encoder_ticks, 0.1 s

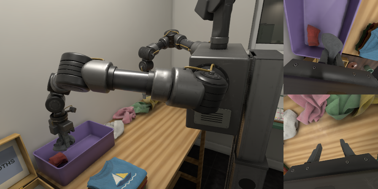R joints 107 43 -116 115 -72 6 -5, 473 -303 183, 0 0 -100, -25 -97 0, 60. L joints 103 22 -129 68 -62 23 -143, 640 291 159, 0 0 -100, -98 19 0, 17. Torso joints 756. Base. Camera 37 791 662, 37 -85 -37, -92 -38 -4
3269,2533,726,3359,1230,2114,1992,60,3222,2293,585,2825,1339,2312,425,17,756,0,0,2048

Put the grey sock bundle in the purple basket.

3270,2532,726,3359,1230,2114,1992,60,3186,2284,574,2782,1363,2311,408,15,756,0,0,2048
